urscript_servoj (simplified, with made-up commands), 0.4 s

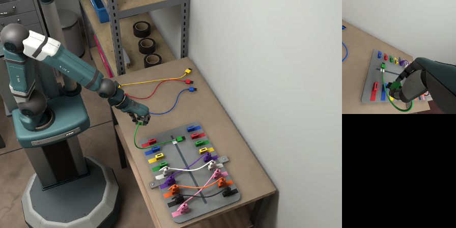R joints -59 0 131 10 1, 275 394 175, 1 3 -100, 52 85 3, 11, tips 16 29 124, 15 64 125, 7 46 62. Torso joints 563. Base. Camera 1268 121 1434, -60 25 -76, 38 92 0
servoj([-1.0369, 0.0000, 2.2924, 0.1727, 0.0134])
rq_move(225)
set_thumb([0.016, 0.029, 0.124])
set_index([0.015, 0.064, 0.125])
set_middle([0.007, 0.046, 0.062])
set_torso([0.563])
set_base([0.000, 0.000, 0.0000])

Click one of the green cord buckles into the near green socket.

servoj([-1.0213, 0.1326, 2.2485, 0.0748, -0.3104])
rq_move(255)
set_thumb([0.017, 0.047, 0.119])
set_index([0.017, 0.047, 0.120])
set_middle([0.007, 0.045, 0.062])
set_base([0.000, 0.000, 0.0003])
